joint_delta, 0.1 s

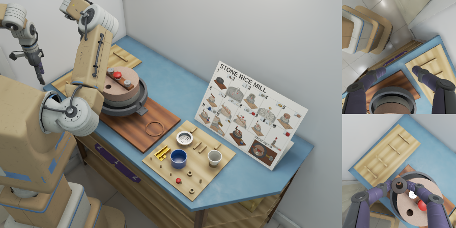R joints 115 1 -121 67 -57 14 -119, 569 -104 326, 40 7 -91, 17 -99 0, 20, tips 0 -18 145, 0 18 146. L joints 108 3 -111 85 -71 20 21, 405 90 253, 0 -1 -100, 88 48 0, 50, tips 0 34 146, 0 -33 147. Torso joints 592. Base. Camera -493 -644 1229, 63 13 -77, 20 -98 0

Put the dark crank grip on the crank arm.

R494493494490501500497485t500515494i500478490 L500500500500500500500501t500500500i500500500 B500500500
